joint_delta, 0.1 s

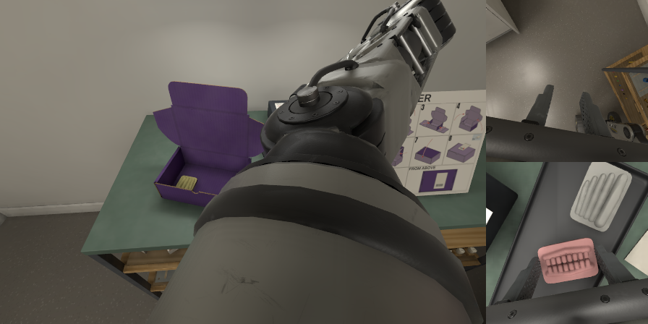R joints 64 113 -115 85 -92 40 -95, 84 -699 20, -8 -25 -97, -95 31 0, 77. L joints 72 63 -76 96 78 -74 17, 506 323 142, 26 -8 -96, -28 -96 1, 40. Torso joints 437. Base. Head -69 46. Camera 69 -75 511, 25 -65 -72, -93 -36 0

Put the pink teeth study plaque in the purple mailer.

R493528537531486529505497 L500501500500501500499500 B500500500 E501500
